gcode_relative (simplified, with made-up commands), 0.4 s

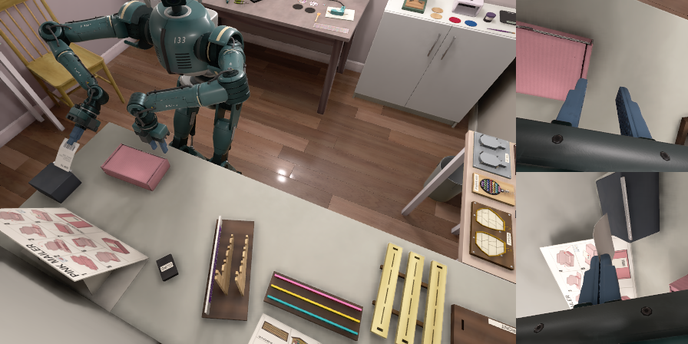R 573 -183 159, 93 2 -38, -38 0 -93, 0. L 452 144 173, 0 1 -100, -9 100 1, 36. Base. Camera 868 756 976, -50 -24 -83, -45 89 1

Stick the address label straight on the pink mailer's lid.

T1 G91 G1 X-45.8 Y76.5 Z-6.2 A0.0 B0.1 C1.4 S0.4
T2 G91 G1 X0.0 Y-0.3 Z-0.1
